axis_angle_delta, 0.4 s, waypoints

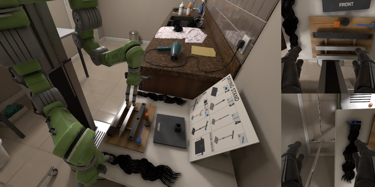R 383 -368 110, 0 0 -100, 0 100 0, 126, tips 18 -74 147, 18 74 147, -18 74 147, -18 -74 147. L 386 51 162, 0 0 -100, 0 -100 0, 126, tips 18 74 147, 18 -74 147, -18 -74 147, -18 74 147. Base. Camera 574 -478 650, -21 73 -65, 96 28 0

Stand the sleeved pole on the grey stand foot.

right position: 0.4 2.4 -0.9; rotation: 0.00 -0.01 1.00 5.0; gripper: 11.8; thumb: 0.0 0.9 0.0; index: 0.0 -0.9 0.0; middle: 0.0 -0.9 0.0; ring: 0.0 0.9 0.0
left position: 0.2 0.8 -0.2; rotation: 0.00 -0.01 1.00 5.0; gripper: 11.8; thumb: 0.0 -1.0 0.0; index: 0.0 1.0 0.0; middle: 0.0 1.0 0.0; ring: 0.0 -1.0 0.0
base: 0.0 0.0 0.0
